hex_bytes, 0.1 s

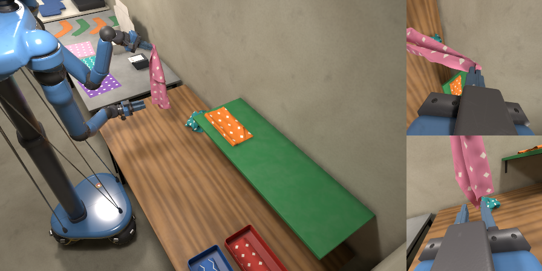R -350 1135 1365, 92 -1 38, 38 3 -92, 30. L -266 753 1377, 78 49 39, 48 -87 14, 2. Base. Camera 1348, 1 72 70, 100 -2 0

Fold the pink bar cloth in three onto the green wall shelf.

8008048027F58057FFAD27F88037FB800800800FF1800800800
